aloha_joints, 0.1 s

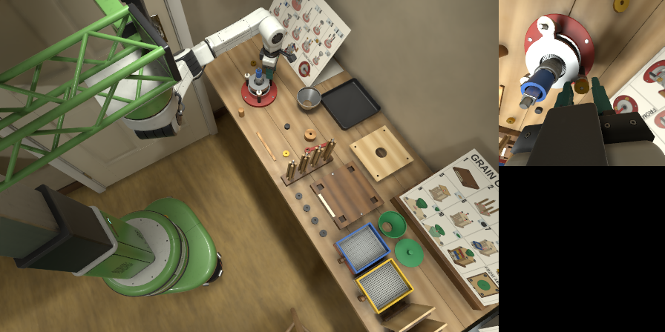R joints -59 56 71 75 -52 -96 -133, 844 166 102, 0 0 -100, 82 57 0, 35. Torso joints 510. Base. Camera 295 -491 1203, 19 32 -93, 80 -60 -4
[-1.025, 0.971, 1.244, 1.312, -0.909, -1.682, -2.327, 0.38, 0.510, 0.000, 0.000, 0.000]

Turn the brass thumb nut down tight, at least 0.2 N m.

[-1.017, 0.940, 1.194, 1.318, -0.864, -1.710, -2.602, 0.15, 0.510, 0.000, 0.000, 0.000]
